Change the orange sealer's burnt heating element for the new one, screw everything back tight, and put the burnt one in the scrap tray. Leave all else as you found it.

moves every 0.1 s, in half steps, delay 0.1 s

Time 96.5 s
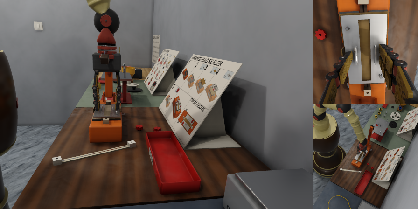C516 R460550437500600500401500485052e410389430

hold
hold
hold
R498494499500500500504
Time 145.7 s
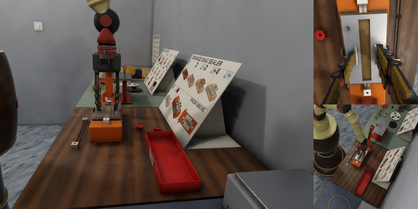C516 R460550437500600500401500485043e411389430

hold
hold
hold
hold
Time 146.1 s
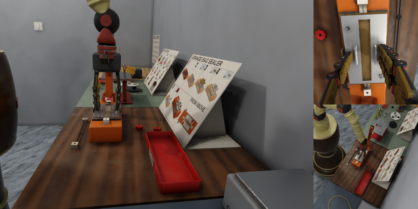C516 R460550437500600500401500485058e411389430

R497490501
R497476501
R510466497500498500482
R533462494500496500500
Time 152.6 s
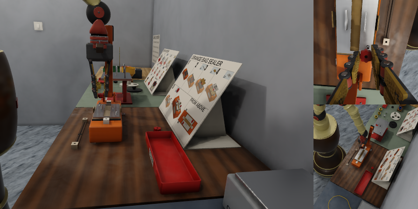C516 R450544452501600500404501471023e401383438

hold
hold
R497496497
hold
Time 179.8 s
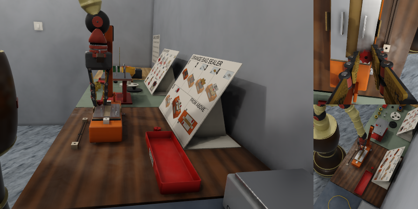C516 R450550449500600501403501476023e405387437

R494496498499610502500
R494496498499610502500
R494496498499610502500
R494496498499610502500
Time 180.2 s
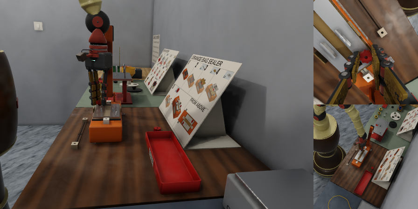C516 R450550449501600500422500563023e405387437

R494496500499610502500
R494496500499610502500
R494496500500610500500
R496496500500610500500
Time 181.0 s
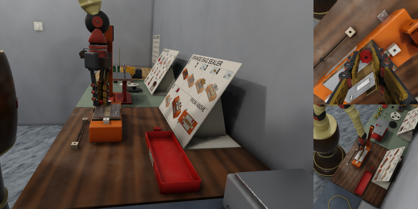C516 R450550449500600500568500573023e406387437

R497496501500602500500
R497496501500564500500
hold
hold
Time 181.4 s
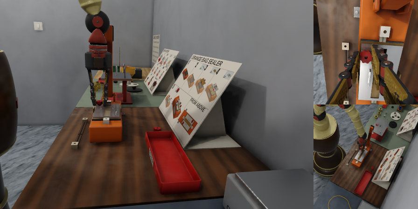C516 R450550449500600500597500523023e405387437

R497496501502500501500
hold
hold
R497496501500500500515
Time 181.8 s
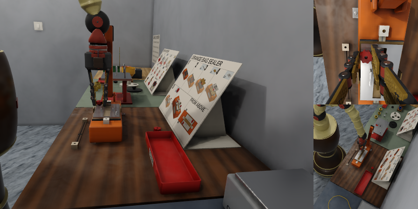C516 R450550449500600500598500522023e406387437

R497496501500500500508
hold
hold
hold
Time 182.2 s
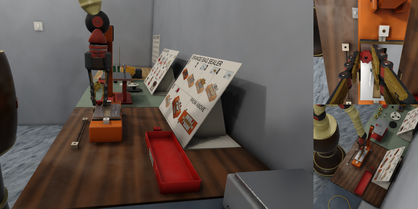C516 R450550449500600500598500522024e406387437

hold
R498496499500492500500
R498496499500454500500
R498498499500414500500
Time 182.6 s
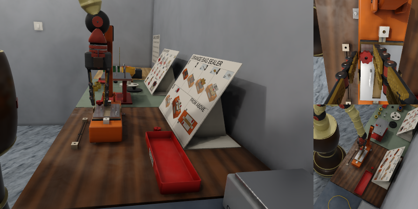C516 R450550449500600500596500528031e405387437

R498498499500394500500
R498498499500390500500
R498496499501392498500
R498496499503392499500
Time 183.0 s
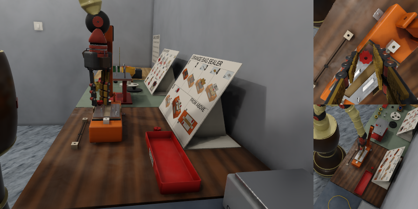C516 R450550449500600500557500582031e405387437

R499496497500392500500
R499498497500390500500
R498498499500390500500
R498498499500392500500
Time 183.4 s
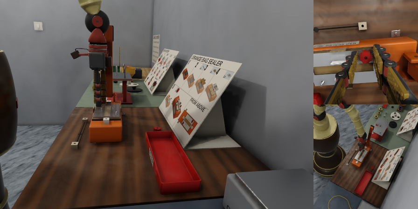C516 R450550449500600501469500595031e405387437

R498496499500392500500
R498496499500392500500
R500496500501392498500
R498498499501390498500
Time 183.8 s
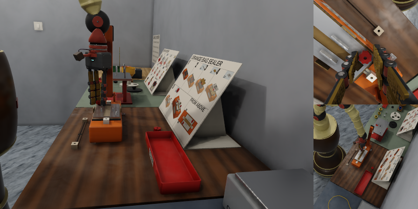C516 R450550449500600500414500551031e405387437

R498498499500390500500
R498498499500392500500
R500496500500392500500
R498496499500392500500
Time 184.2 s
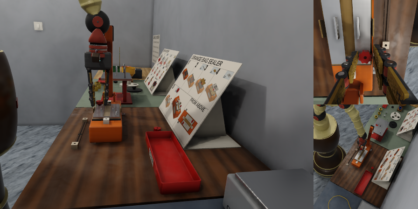C516 R450550449500600500404500472031e405387437

R498496499501392498500
R498498499503392499500
R498498499500390500500
R498496499500398500500
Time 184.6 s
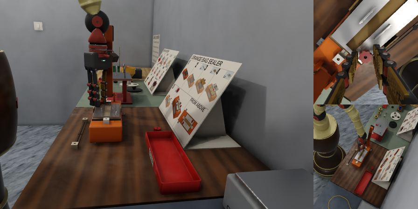C516 R450550449500600500464500407031e405387437

R498496499500436500500
hold
hold
R498498499500500500487
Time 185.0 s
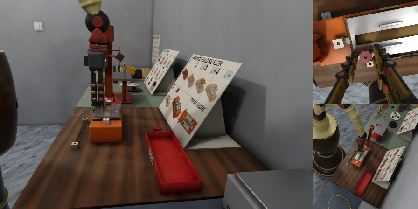C516 R450550449500600500502500400031e405387437

hold
hold
hold
hold
hold
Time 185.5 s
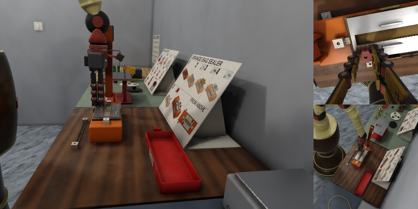C516 R450550449500600500502500400025e405387437

hold
R498496499500500500494
R498496499500508500500
R498496499500546500500
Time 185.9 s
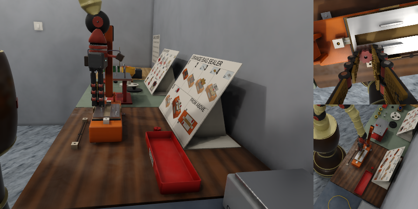C516 R450550449500600500501500400024e405387437

R498496499500586500500
R498496499500606500500
R499496497500608500500
R499496497500608500500
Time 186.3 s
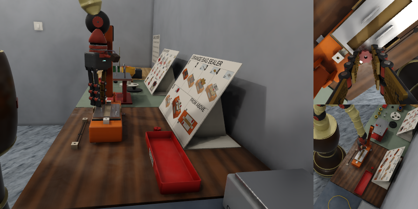C516 R450550449500600500434500425024e405387437

R499496497500608500500
R497496497500610500500
R497496497500610500500
R497496497500608500500
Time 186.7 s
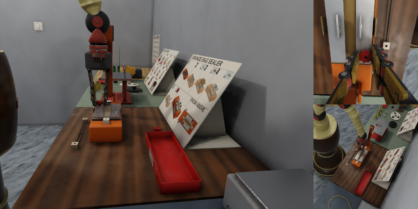C516 R450550449500600501401500487024e405387437

R497496497499608502500
R497496497499610502500
R494496498499610502500
R494496498499608502500
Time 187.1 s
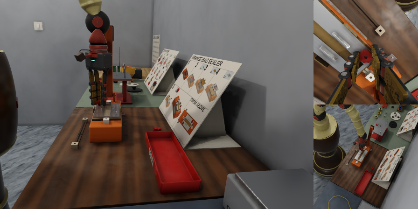C516 R450550449500600501423500564024e405387437

R494496498499608502500
R494496498499610502500
R494496498499610502500
R494496500500608500500
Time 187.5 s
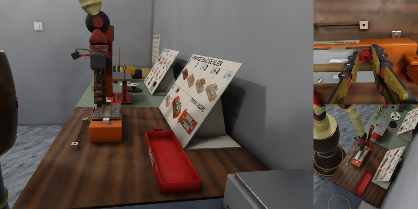C516 R450550449500600500494500600024e406387437

R494496500500608500500
R494496500499608502500
R496496500501608503500
R496496500500610500500
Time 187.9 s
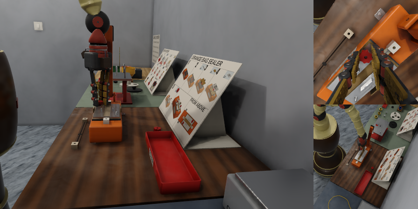C516 R450550449500600500568500573023e406387437

R496496500500602500500
R496496500500564500500
hold
hold
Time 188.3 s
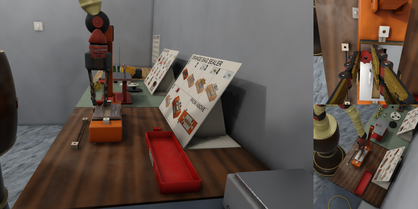C516 R450550449500600500597500522023e406387437

hold
R496496499500500500515
R496496499500500500508
hold
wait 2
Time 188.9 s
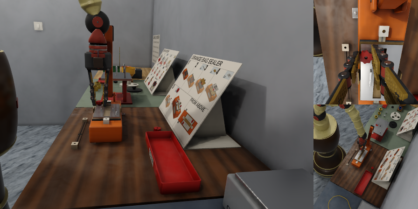C516 R450550449500600500598500522027e406387437

hold
R500498500500474500500
R500498500500432500500
R498496499502402501500
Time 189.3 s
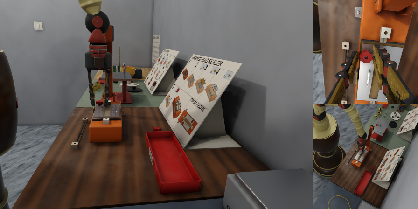C516 R450550449500600500593500536031e406387437

R498496499502392501500
R498496499500390500500
R498498499501392498500
R498498499501392498500
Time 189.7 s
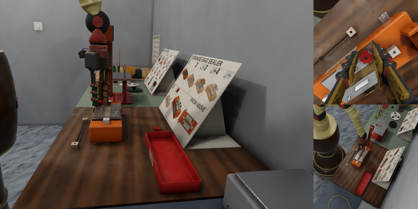C516 R450550449500600500529500596031e406387437

R498498499500390500500
R498496499500390500500
R498496499500392500500
R498498499500392500500
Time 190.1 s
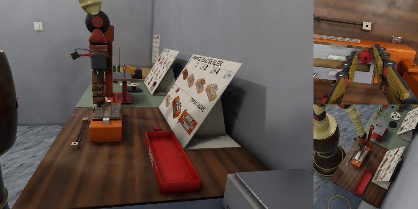C516 R450550449500600500450500587031e405387437

R498498499500392500500
R498498499501392498500
R498496499501390498500
R498496499500390500500
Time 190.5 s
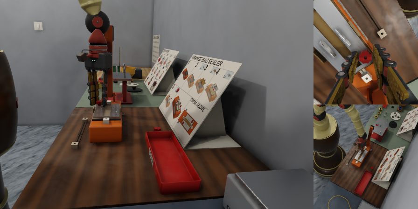C516 R450550449500600500403500523031e405387437

R498496499500392500500
R498498499500392500500
R498498499500392500500
R498496499500392500500
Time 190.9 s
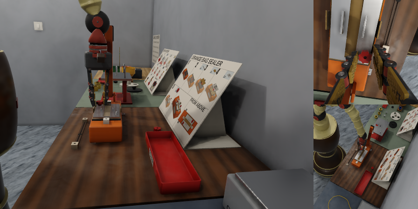C516 R450550449500600500417500445031e405387437

R500496500503390499500
R500496500503390499500
R498498499500392500500
R498498499500416500500
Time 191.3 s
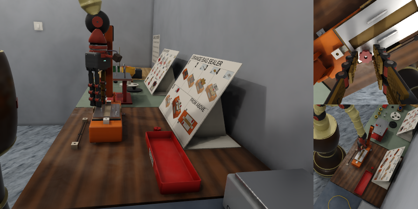C516 R450550449500600500484500401031e405387437

R498498499500460500500
R498496499501490498500
R498496499
R498496499500500500487
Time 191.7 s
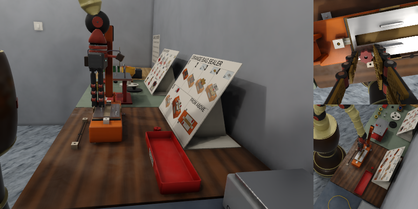C516 R450550449500600500502500400031e405387437

hold
hold
hold
hold
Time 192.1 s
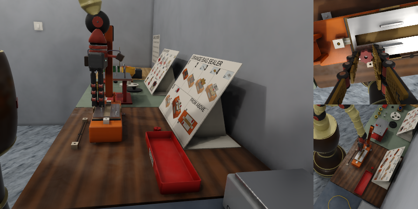C516 R450550449500600500502500400025e405387437

hold
hold
hold
R498498499500524500500
R498498499500568500500
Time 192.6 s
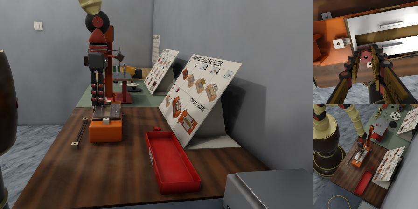C516 R450550449500600500500500400023e405387437

R498498499500600500500
R499498497500608500500
R497498497500608500500
R497498497500608500500
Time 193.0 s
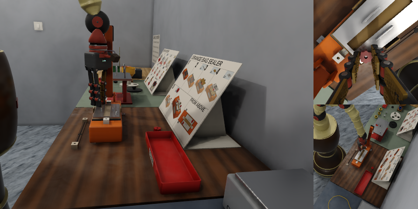C516 R450550449500600501434501425023e405387437

R497498497499610502500
R496498499499610502500
R496498499499608502500
R496498499499608502500
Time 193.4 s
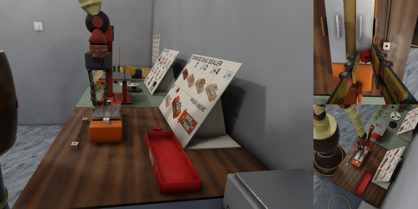C516 R450550449500600500400500497023e405387437

R494498498499608502500
R494498498499608502500
R494498498499610502500
R494498498500610500500
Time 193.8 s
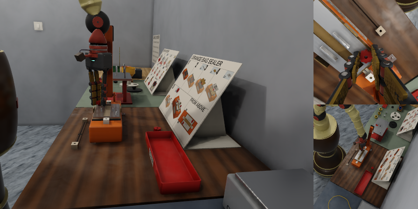C516 R450550449500600500429500571023e406387437

R494498498500610500500
R494498500499608502500
R494498500499608502500
R496498500500610500500
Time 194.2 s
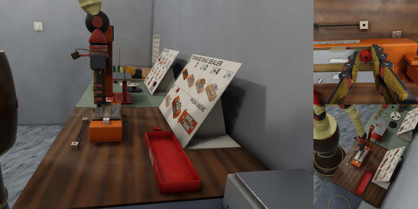C516 R450550449500600500503500600023e406387437

R496498500500610500500
R496498500500608500500
R496498500502608501500
R496498500502610501500
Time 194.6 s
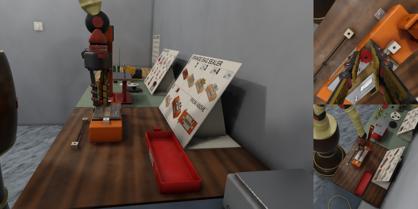C516 R450551449500600500568500573023e406387437

R496498500500586500500
R497496501500540500500
R497496501500510500500
hold
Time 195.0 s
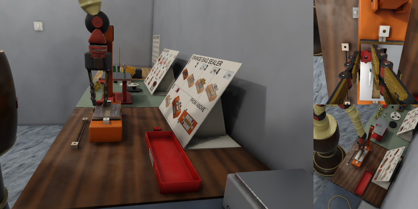C516 R450551449500600500597500523023e406387437

hold
R497496501500500500515
R497496501500500500509
hold
hold
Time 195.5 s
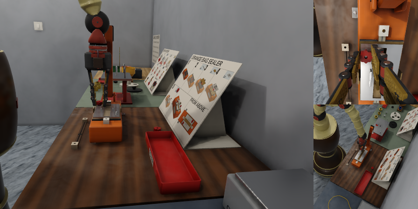C516 R450551449500600500598500522023e406387437

hold
R498498499
R498498499500474500500
R498498499500432500500
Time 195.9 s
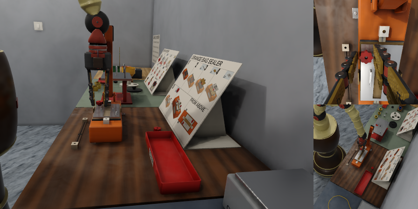C516 R450551449500600500596500529032e406387437

R498496499500402500500
R498496499500392500500
R498498499500390500500
R498498499500390500500
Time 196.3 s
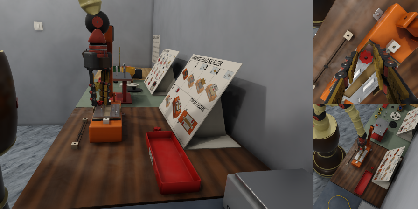C516 R450550449500600500557500582032e405387437

R498498499500392500500
R498496499502392501500
R498496499502392501500
R501498498500392500500
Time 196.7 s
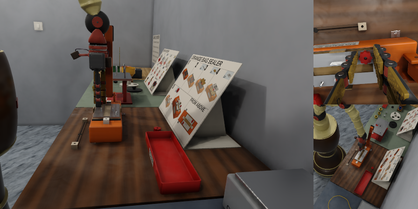C516 R450550449500600501479499598032e406387437

R498498499501390498500
R498496499501390498500
R498498499500392500500
R500498500500392500500
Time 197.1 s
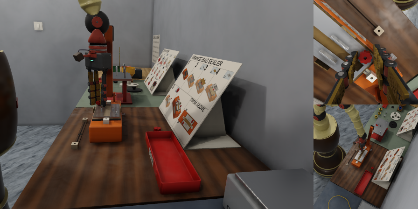C516 R450551449500600500409500542032e406387437

R500498500500390500500
R498496499501390498500
R498496499501392498500
R498496499501392498500
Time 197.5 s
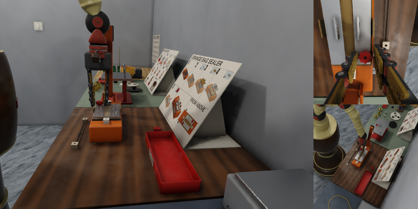C516 R450551449500600500404500472032e405387437

R498498499500392500500
R498498499500392500500
R498496499500390500500
R498496499500390500500
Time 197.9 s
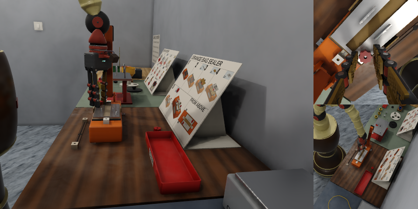C516 R450551449500600500464500407032e405387437

R498498499500416500500
R498498499501460498500
hold
hold
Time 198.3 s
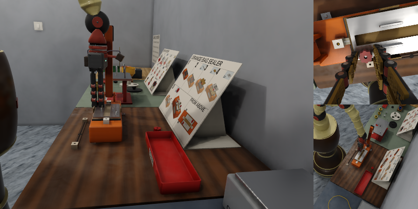C516 R450551449501600500502500400032e405387437

R500496500500500500486
hold
hold
hold
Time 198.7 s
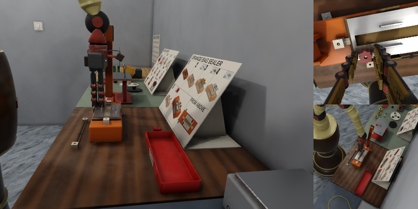C516 R450550449500600500502500400030e405387437

hold
hold
hold
hold
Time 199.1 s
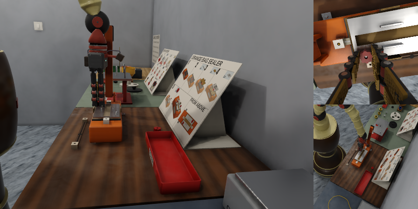C516 R450551449500600500502500400023e405387437

R496498499500526500500
R497498497500568500500
R497498497500598500500
R497498497500608500500
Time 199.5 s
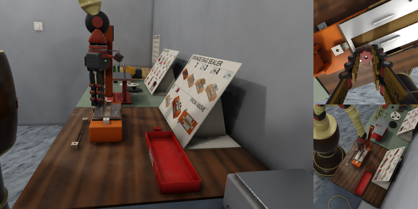C516 R450551449501600500460500408023e405387437

R497498497500610500500
R496498499500610500500
R496498499502610501500
R496498499502610501500
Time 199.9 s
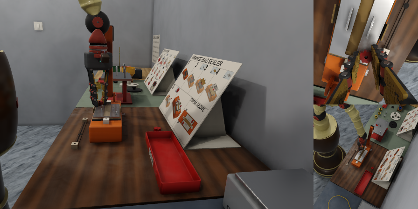C516 R450551449501600500406501467023e405387437

R494498498499610502500
R494498498499610502500
R494498498499610502500
R494498498499610502500
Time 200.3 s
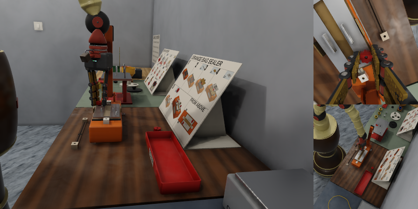C516 R450551449501600500407500537023e405387437

R494498500499610502500
R494498500499610502500
R496498500502608501500
R496498500502608501500
